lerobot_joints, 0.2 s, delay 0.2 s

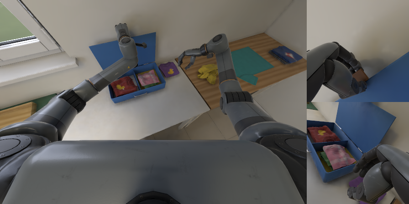R joints 41 26 5 47 -114 85 117, 650 -205 209, -14 25 -96, 56 82 13, 33, tips 17 22 123, 26 71 125, 6 72 125, -15 72 121. L joints 42 32 -47 82 -28 -65 85, 760 174 339, 66 25 -71, -67 -24 -70, 16, tips 17 -31 123, 25 -62 124, 6 -63 124, -14 -62 121. Torso joints 761. Base. Head 0 63. Camera 113 0 715, 45 0 -89, 0 -100 0
{"right_j1.pos": 40.7, "right_j2.pos": 25.7, "right_j3.pos": 5.0, "right_j4.pos": 46.9, "right_j5.pos": -113.6, "right_j6.pos": 84.9, "right_j7.pos": 116.9, "right_grip.pos": 34, "right_thumb_x.pos": 17.1, "right_thumb_y.pos": 22.0, "right_thumb_z.pos": 123.4, "right_index_x.pos": 25.7, "right_index_y.pos": 71.1, "right_index_z.pos": 124.9, "right_middle_x.pos": 5.6, "right_middle_y.pos": 71.7, "right_middle_z.pos": 125.0, "right_ring_x.pos": -14.8, "right_ring_y.pos": 71.5, "right_ring_z.pos": 121.3, "left_j1.pos": 42.3, "left_j2.pos": 32.1, "left_j3.pos": -47.0, "left_j4.pos": 82.3, "left_j5.pos": -28.3, "left_j6.pos": -65.3, "left_j7.pos": 84.7, "left_grip.pos": 16, "left_thumb_x.pos": 17.3, "left_thumb_y.pos": -30.7, "left_thumb_z.pos": 123.4, "left_index_x.pos": 24.9, "left_index_y.pos": -62.4, "left_index_z.pos": 124.4, "left_middle_x.pos": 5.6, "left_middle_y.pos": -63.0, "left_middle_z.pos": 124.3, "left_ring_x.pos": -13.9, "left_ring_y.pos": -62.0, "left_ring_z.pos": 121.1, "t1.pos": 761.0, "forward.pos": 0.0, "left.pos": 0.0, "turn_left.pos": 0.0, "pan.pos": -0.1, "tilt.pos": 63.0}

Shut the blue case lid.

{"right_j1.pos": 40.8, "right_j2.pos": 25.7, "right_j3.pos": 5.0, "right_j4.pos": 46.8, "right_j5.pos": -113.6, "right_j6.pos": 84.9, "right_j7.pos": 116.9, "right_grip.pos": 34, "right_thumb_x.pos": 17.0, "right_thumb_y.pos": 21.4, "right_thumb_z.pos": 123.9, "right_index_x.pos": 25.8, "right_index_y.pos": 71.8, "right_index_z.pos": 125.0, "right_middle_x.pos": 5.6, "right_middle_y.pos": 72.5, "right_middle_z.pos": 124.2, "right_ring_x.pos": -15.2, "right_ring_y.pos": 71.5, "right_ring_z.pos": 121.2, "left_j1.pos": 42.4, "left_j2.pos": 32.1, "left_j3.pos": -47.0, "left_j4.pos": 82.1, "left_j5.pos": -28.3, "left_j6.pos": -65.2, "left_j7.pos": 84.8, "left_grip.pos": 10, "left_thumb_x.pos": 17.3, "left_thumb_y.pos": -30.4, "left_thumb_z.pos": 123.5, "left_index_x.pos": 24.7, "left_index_y.pos": -58.8, "left_index_z.pos": 124.5, "left_middle_x.pos": 5.6, "left_middle_y.pos": -56.1, "left_middle_z.pos": 124.3, "left_ring_x.pos": -13.9, "left_ring_y.pos": -60.5, "left_ring_z.pos": 121.2, "t1.pos": 761.0, "forward.pos": 0.0, "left.pos": 0.0, "turn_left.pos": 0.0, "pan.pos": -0.1, "tilt.pos": 63.0}
